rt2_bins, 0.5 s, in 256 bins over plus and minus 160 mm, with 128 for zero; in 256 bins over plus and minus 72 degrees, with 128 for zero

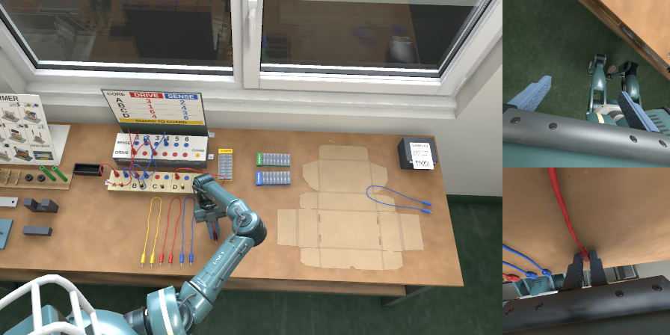R 333 -397 776, -66 7 -75, -11 -99 0, 13. L 225 271 1116, 0 0 -100, 0 -100 0, 110. Base. Camera -117 -359 2196, 42 -16 -89, -34 -94 1

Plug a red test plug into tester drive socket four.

0 150 126 176 121 102 125 255 128 128 128 128 128 128 0 128 128 128
